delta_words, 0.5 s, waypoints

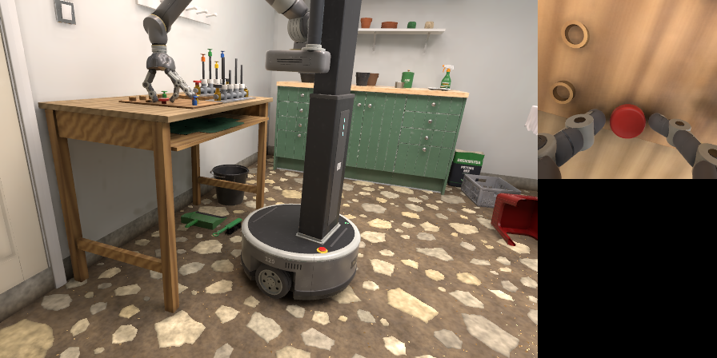R -441 124 1395, 3 100 0, 100 -3 -4, 50, tips 0 -38 176, 30 122 160, 0 35 178, -30 124 157. Base. Camera 999, 1 32 95, 100 -5 0

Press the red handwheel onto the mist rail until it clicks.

R down 1 near 1 close 28t500518496i500501499m500473493r500496504 B500500500
